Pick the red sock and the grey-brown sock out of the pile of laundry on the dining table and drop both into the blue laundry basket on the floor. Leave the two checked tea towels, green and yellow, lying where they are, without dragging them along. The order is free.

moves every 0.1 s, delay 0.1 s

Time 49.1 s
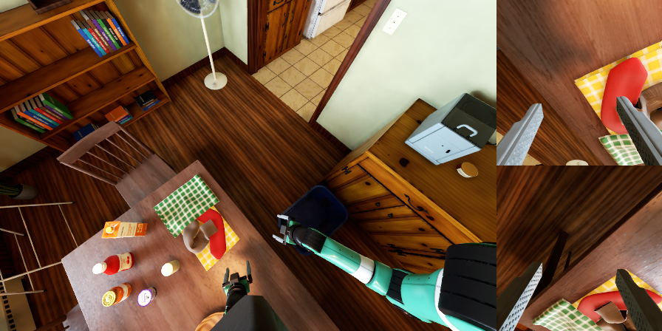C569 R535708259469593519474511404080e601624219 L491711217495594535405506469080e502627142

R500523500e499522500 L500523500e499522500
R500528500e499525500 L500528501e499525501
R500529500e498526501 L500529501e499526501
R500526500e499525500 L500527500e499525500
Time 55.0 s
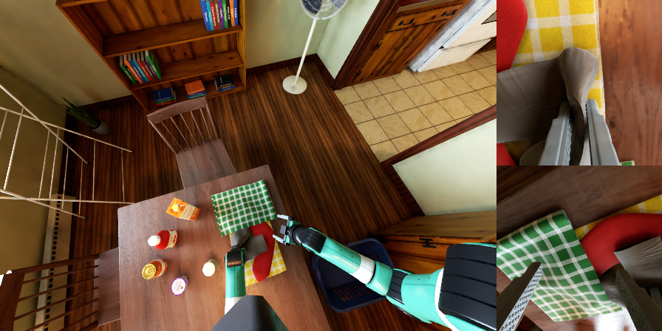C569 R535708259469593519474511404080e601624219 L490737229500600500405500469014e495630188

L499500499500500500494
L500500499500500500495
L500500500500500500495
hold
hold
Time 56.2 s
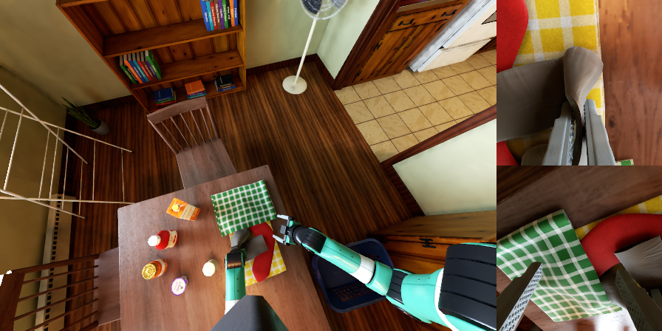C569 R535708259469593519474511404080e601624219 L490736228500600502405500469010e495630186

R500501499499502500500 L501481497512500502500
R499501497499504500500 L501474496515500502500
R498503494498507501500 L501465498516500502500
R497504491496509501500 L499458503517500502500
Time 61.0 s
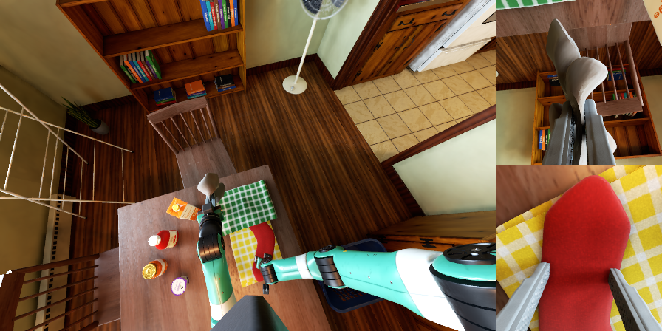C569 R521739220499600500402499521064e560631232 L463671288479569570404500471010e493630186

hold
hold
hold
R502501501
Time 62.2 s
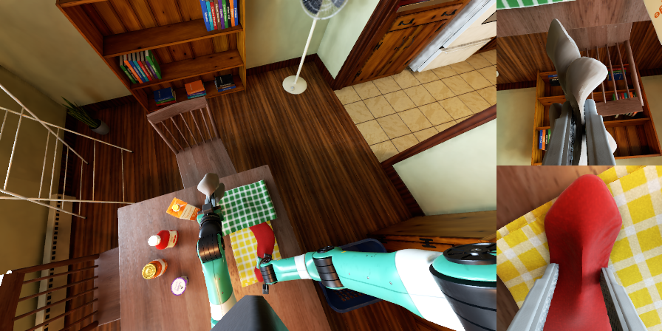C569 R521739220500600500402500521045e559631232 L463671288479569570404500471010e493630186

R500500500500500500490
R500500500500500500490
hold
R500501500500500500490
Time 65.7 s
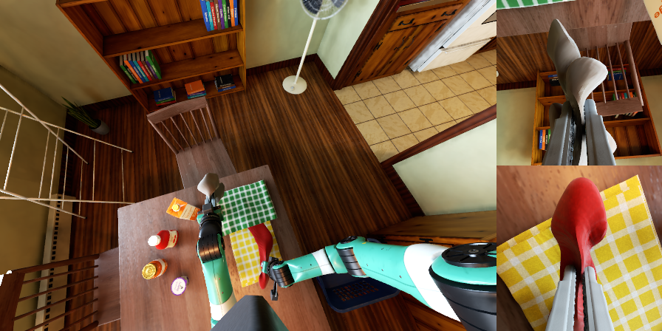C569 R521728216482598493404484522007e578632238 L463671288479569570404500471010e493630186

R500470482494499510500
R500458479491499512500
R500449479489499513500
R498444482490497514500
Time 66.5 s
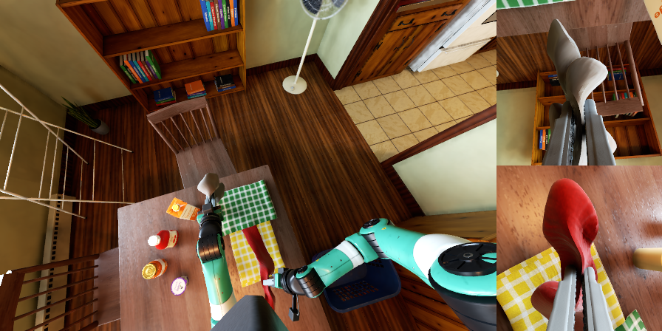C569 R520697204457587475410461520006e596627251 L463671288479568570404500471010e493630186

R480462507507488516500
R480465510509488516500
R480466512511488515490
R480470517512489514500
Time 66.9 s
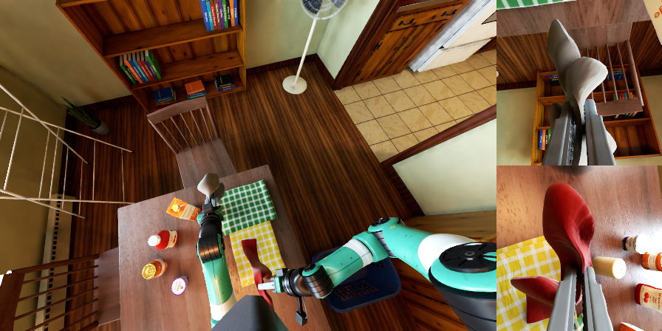C569 R513683206445579473417444504006e600625251 L463671288479568570404500471010e493630186

R478475521514491513500
R478482528516493512500
R477486533519494511500
R479490538520495509500
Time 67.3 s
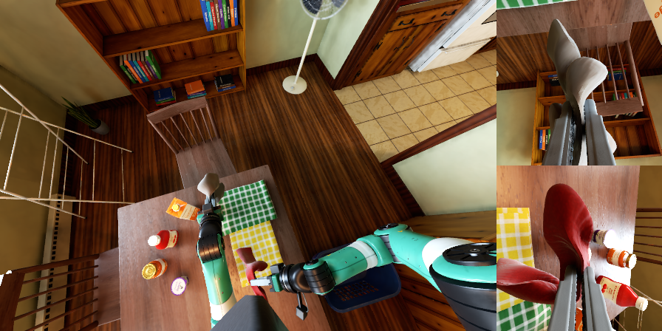C569 R505673213436573478428432484005e603625246 L463671288479569570404500471010e493630186

R480491540521495508500
R483493542521496506500
R484492544522496505500
R487492545522497504500
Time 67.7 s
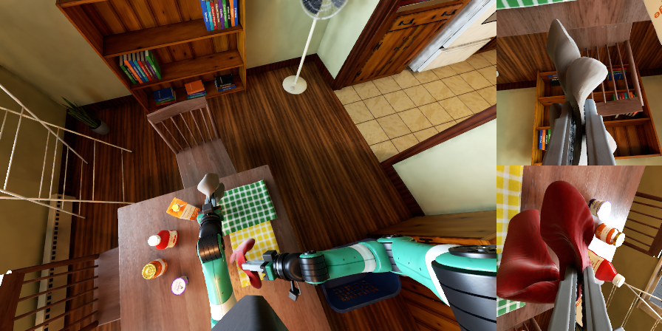C569 R498670227429570491437432462005e602626239 L463671288479568570404500471010e493630186

R490492546522497503500
R493493546522497501500
R495492547523497500500
R498492547523497499500
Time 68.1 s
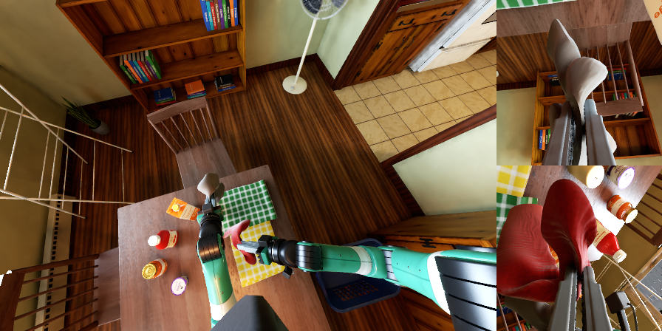C569 R494667244426567507442442443005e600627233 L463671288479568570404500471010e493630186

R501492548523498498500
R503492548522498496500
R505492548522498495500
R508492547522498494500
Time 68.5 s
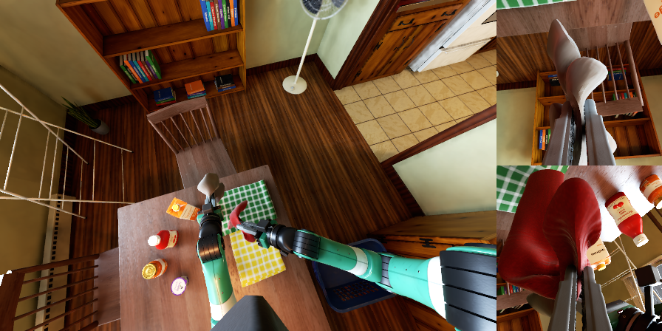C569 R493664261427565523444462427005e596628228 L463671288479568570404500471010e493630186

R511492546521499494500
R512493542519499493500
R512494537517500493500
R510495527513500494500
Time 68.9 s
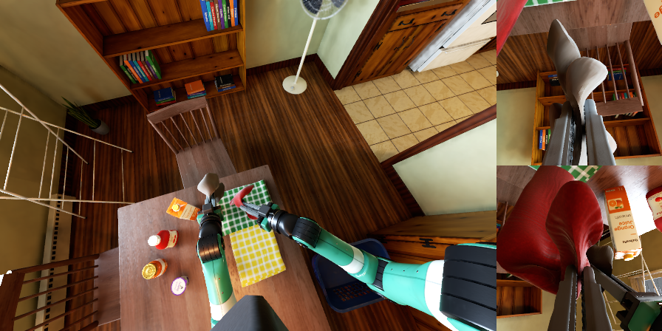C569 R497661278431562537444486419005e592629225 L463671288479568570404500471010e493630186

R507497518509500496500
R504498509
hold
hold
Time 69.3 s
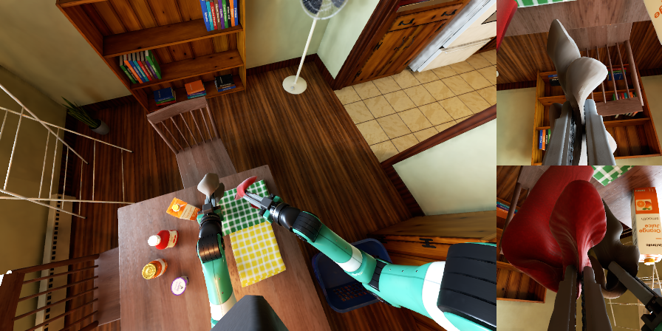C569 R499660286434561545443500418005e590629224 L463671288479569570404500471010e493630186

hold
hold
hold
hold
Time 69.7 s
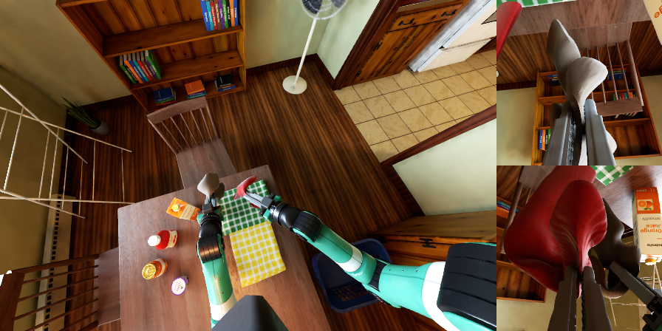C569 R500660286434561545443500418005e590629224 L463671288479569570404500471010e493630186

hold
hold
hold
hold
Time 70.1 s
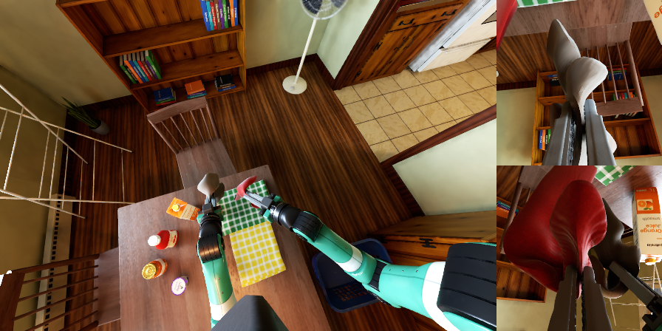C569 R500660286434561545443500418005e590629224 L463671288479569570404500471010e493630186

R500500501
hold
hold
hold
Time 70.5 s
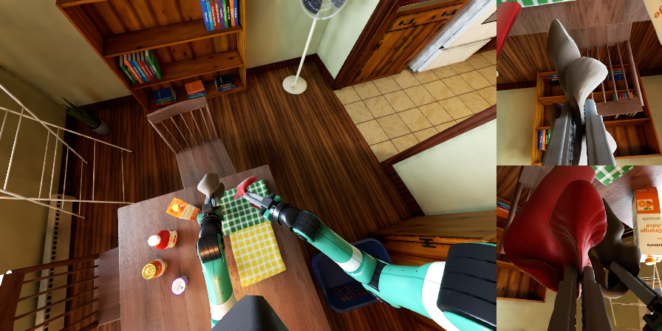C569 R500660286434561545443500418005e590629224 L463671288479569570404500471010e493630186

hold
B499500499
B499499496
B500498491
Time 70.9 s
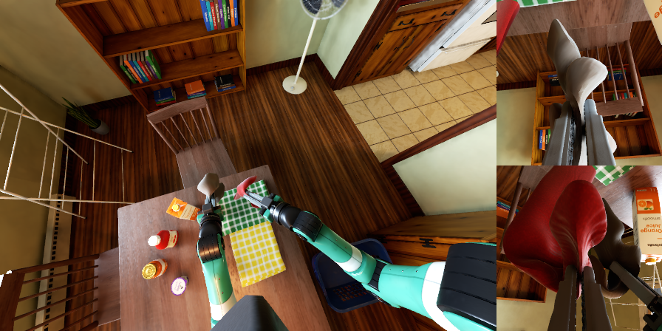C569 R500660286434561545443500418005e590629224 L463671288479568570404500471010e493630186

B500496485
B499495480
B499493475
B499492470
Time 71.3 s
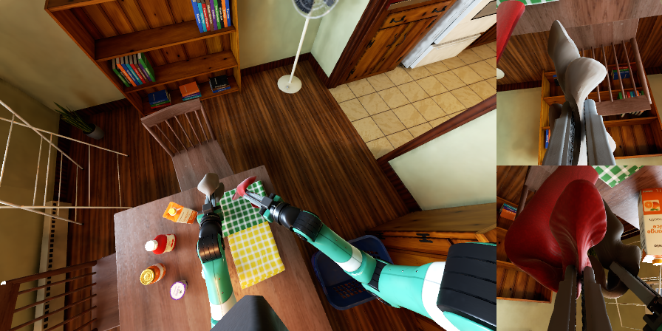C569 R501660286435561545443500418005e590629224 L464671289479569570404500472010e493630187

L500500501501501500500 B499491465
B498490461
B498489456
L501500500 B498488451
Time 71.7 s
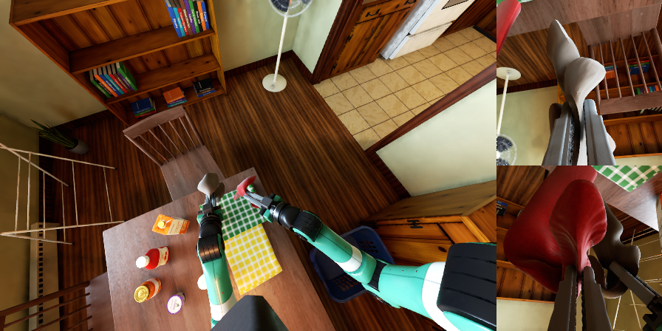C569 R501660287435561546442500418005e591629223 L464671289480568571404500473010e493630187

B498487447
B498485443
B498484439
B497484435
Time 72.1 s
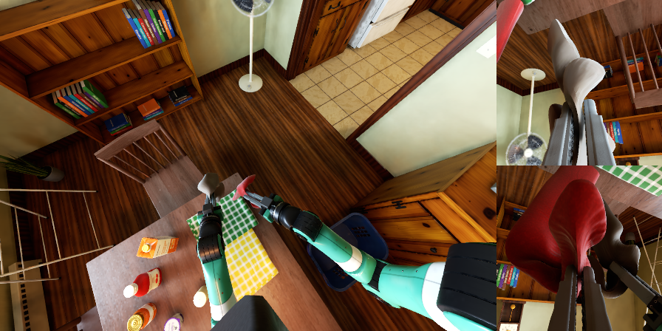C569 R502660287435561546442500419005e591629223 L465672290481568571404500473010e493630188

B497483432
B497482428
L500500500500501500500 B497481425
B496480423
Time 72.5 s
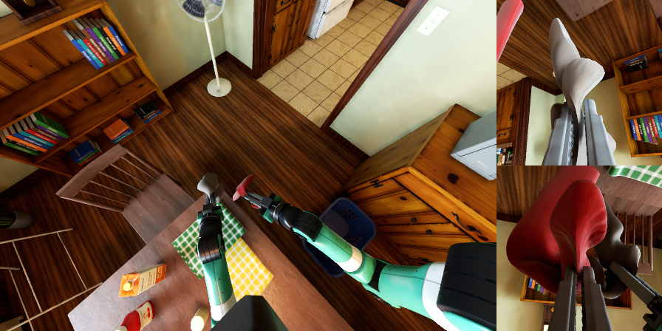C569 R503660288435561547441500419005e591629223 L466672291481568571403500474010e493630188

B496480421
B496479418
B496479416
B496478414
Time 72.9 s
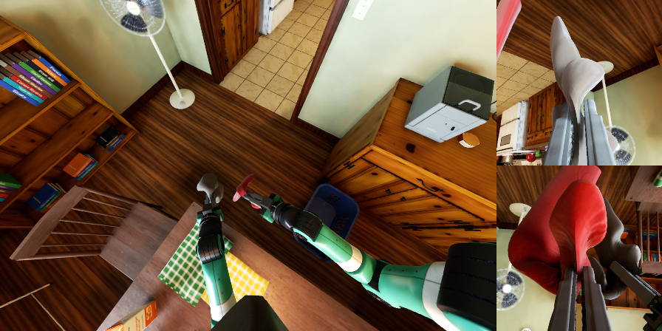C569 R503660288436561547441500419005e592629223 L466672291481568571403500475010e493630188

B496478413
B496478412
B495478412
B495478412
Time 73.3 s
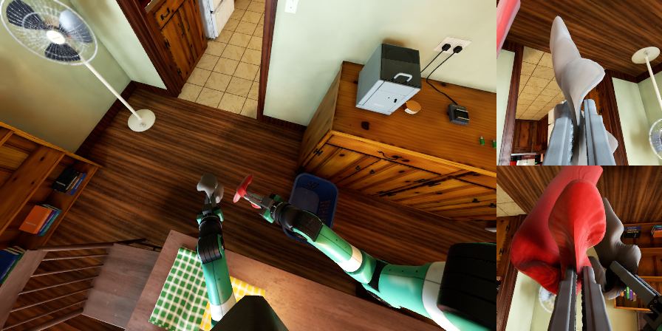C569 R503660288436561547441500419005e592629223 L467672291481568571403500475010e493630188

L501500500 B496477412
B496477411
B496478412
B495478413
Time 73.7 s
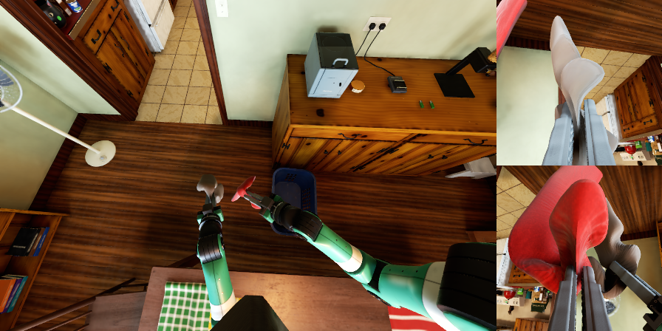C569 R503660288436560547441500419005e592629223 L467672291481568571403500475010e493630188

B496478414
B496479415
B496479417
B496480420
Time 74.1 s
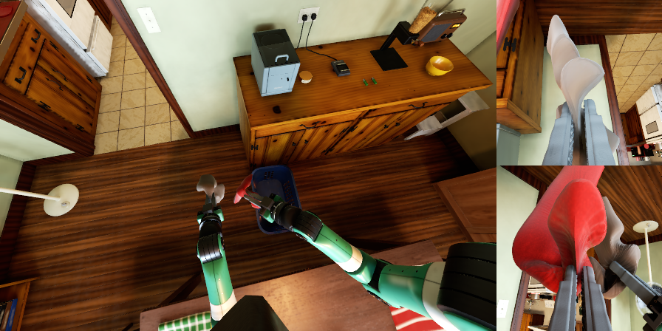C569 R503660288436561547441500419005e591629223 L466672291481568571403500475010e493630188

B496480422
B497481425
B497482427
B497483430
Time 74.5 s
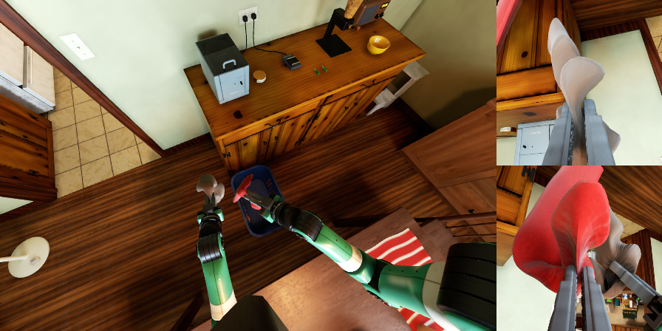C569 R503660288435561547441500419005e591629223 L466672290481568571403500474010e493630188

B497483434
B497484438
B497485442
B498486445
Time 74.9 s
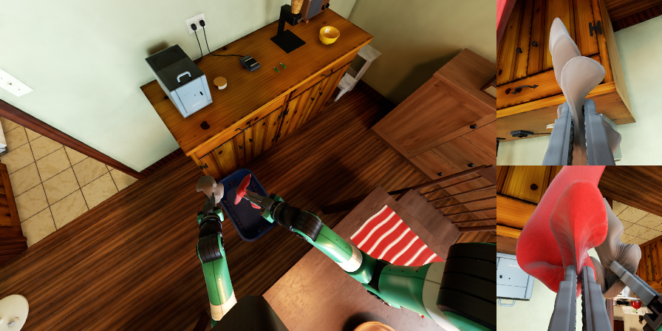C569 R502660287435561546442500419005e591629223 L465672290481568571404500474009e493630188

B498487449
B498488454
B498490459
B499491464
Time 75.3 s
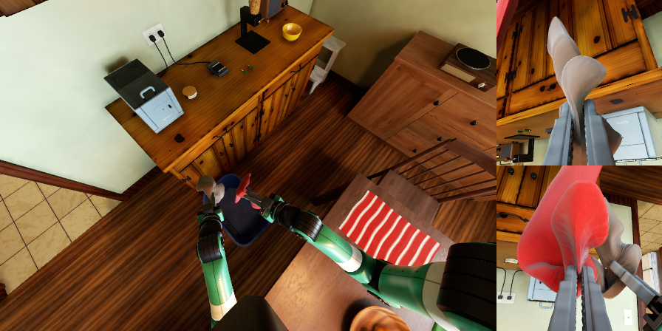C569 R501660287435561546442500418005e591629223 L465672289480568571404500473009e493630187

B499492469
B499493473
B499494478
B500496484
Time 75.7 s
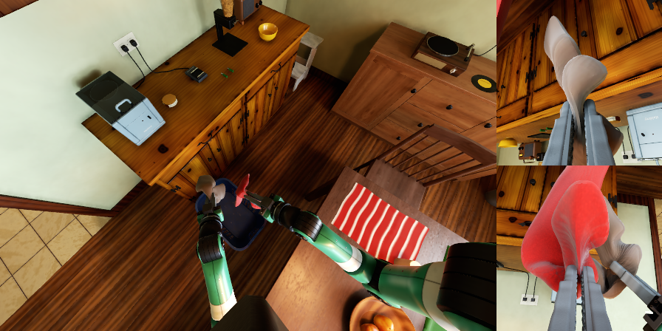C569 R501660287435561545443500418005e590629224 L464672289480568570404500473009e493630187

B500497489
B500499494
hold
hold
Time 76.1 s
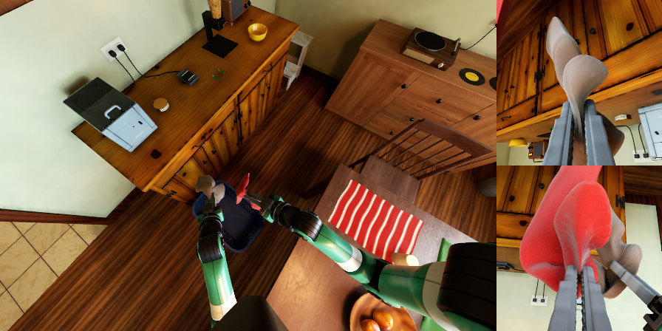C569 R500660286434561545443500418005e590629224 L463672288479568570404500472009e493630186

hold
hold
hold
hold
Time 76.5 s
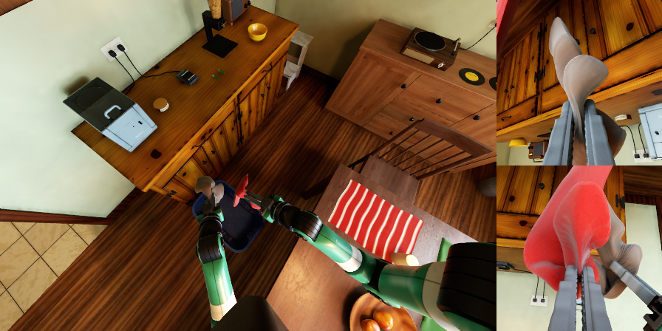C569 R500660286434561545444500417005e590629224 L463672288479568570404500472009e493630186

hold
R500502500 L500502500
R500506500e500506500 L500506500e500506500
R500512500e500512500 L500512500e500512500
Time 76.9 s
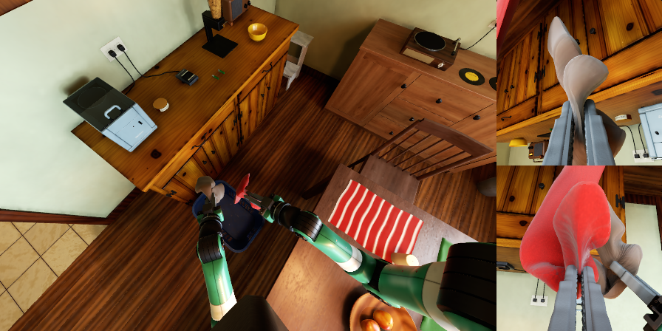C569 R500660286434561545444500417005e590629224 L463672288479568570404500472009e493630186

R500517500e500519500 L500517500e500519500
R500521500e500522500 L500521500e500522500
R500526500e500524500 L500526500e500524500
R500529500e500524499 L500529500e500525500
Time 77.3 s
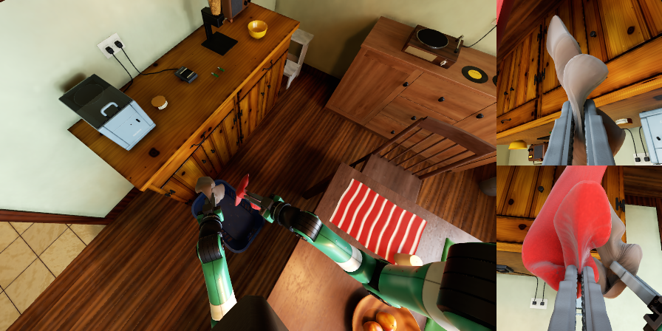C569 R500661286434561545444500417005e590630224 L463673288479568570404500472009e493631186

R500529500e500524499 L501529500e500525500
R501527500e500524500 L501526500e500524500
R501525500e500524500 L501525500e500524500
R500524500e500524500 L500524500e500524500
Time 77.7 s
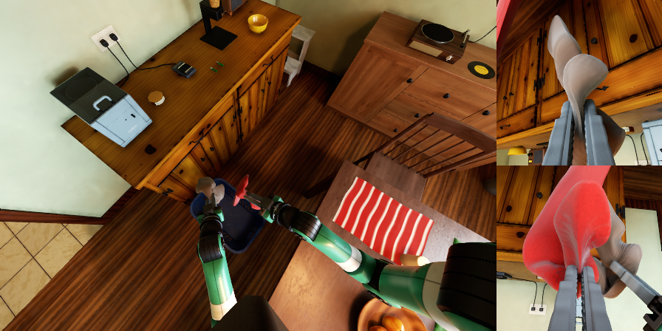C569 R500663286434561545444500417005e590630224 L463674288479568570404500472009e493631186

R500523500e500524500 L500523500e500524500
R500524500e500524500 L500524500e500524500
R500523501e500524500 L500524500e500524500
R500523501e499524500 L500523500e500524500
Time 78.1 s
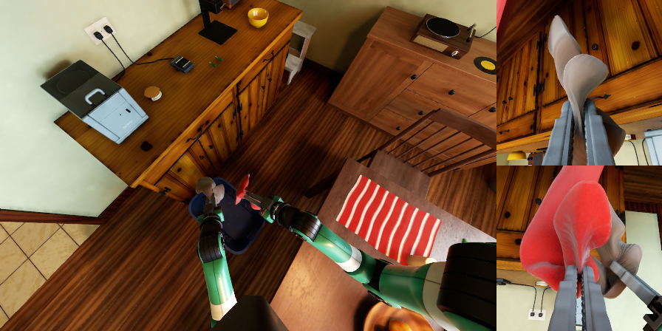C569 R500663286434561545444500417005e590630224 L463674288479568570404500472009e493631186

R500523501e500524500 L500523500e500524500
R500523500e500524500 L500523500e500524500
R500525500e500524500 L500525500e500524500
R500524500e500524500 L500524500e500524500
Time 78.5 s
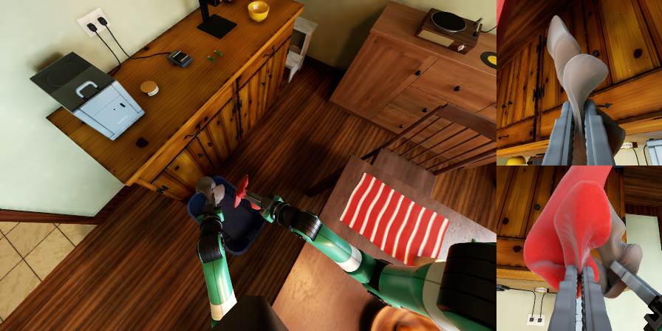C569 R500663286434561545444500417005e590630224 L463674288479568570404500472009e493631186

R500524500e500524500 L500524500e500524500
R500522500e500524500 L501522501e500524500
R500523500e500524500 L501523501e500524500
R500524500e500524500 L501524500e500524500
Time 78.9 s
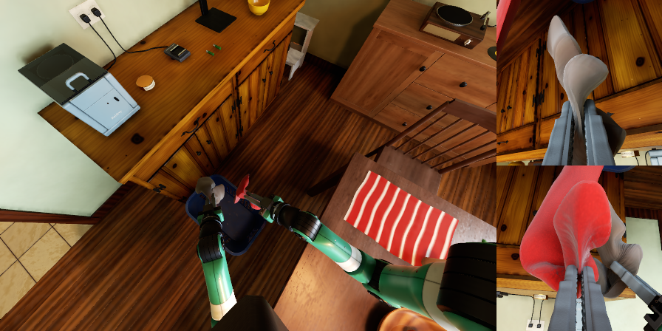C569 R500663286434561545444500417005e590630224 L463675288479568570404500472009e493631186

R500524500e500524500 L500524500e500524500
R500523500e500524500 L500524500e500524500
R500523500e500524500 L500523500e500524500
R500524500e500524500 L500524500e500524500
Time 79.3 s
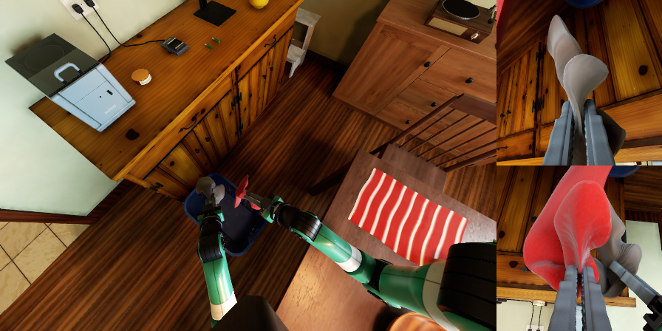C569 R499663286434561545444500417005e590630224 L463674288479568570404500472009e493631186

R500524500e500524500 L500523500e500524500
R501521500e500524500 L500521500e500524500
R501516500e499523500 L500516500e500523500
R500511500e499517500 L500511500e500516500
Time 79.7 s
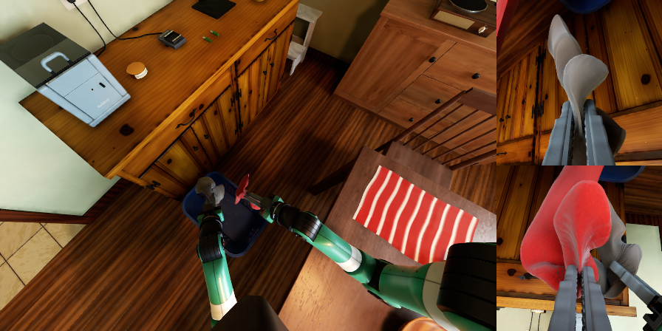C569 R499662286434561545444500417005e590630224 L463674288479568570404500472009e493631186

hold
hold
hold
hold
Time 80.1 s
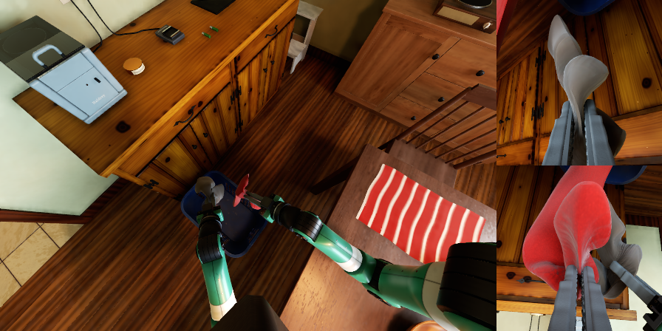C569 R499659286434561545444500417005e590629224 L463671288479568570404500472009e493630186

hold
hold
hold
hold
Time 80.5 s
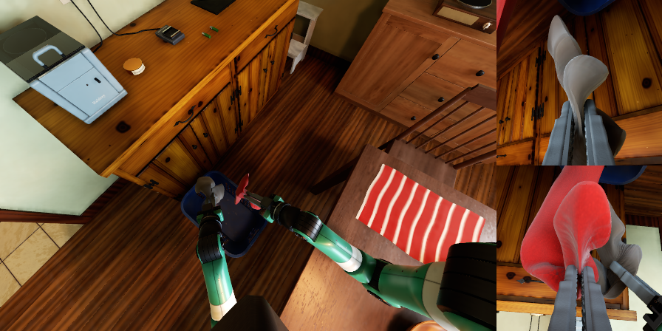C569 R499660286434561545444500417005e590629224 L463672288479568570404500472009e493630186

hold
hold
hold
hold
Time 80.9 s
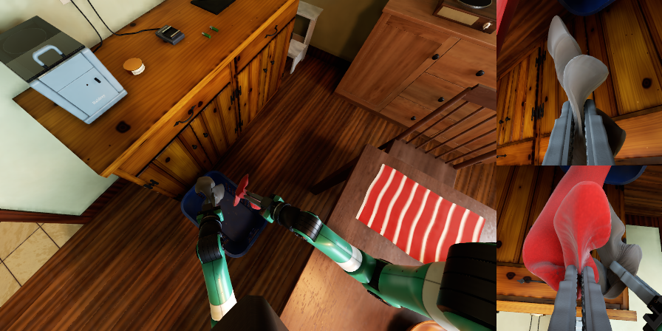C569 R499660286434561545444500417005e590629224 L463672288479568570404500472009e493630186

hold
hold
hold
hold
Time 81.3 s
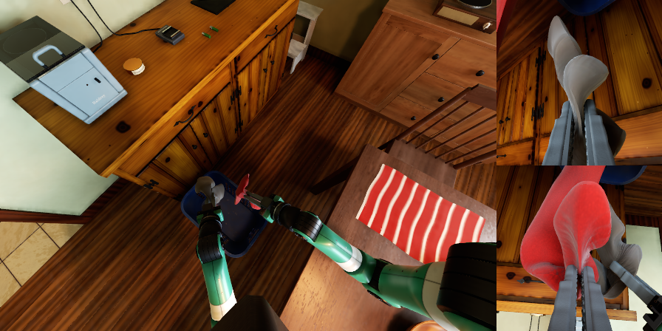C569 R499660286434561545444500417005e590629224 L463672288479568570404500472009e493630186

R498508498499499498500 L497508499499500500500
R495518495498498496500 L493518499498499499500
R490534490497496493500 L486533497496497498500
R487547486495495490500 L481545496494496498500
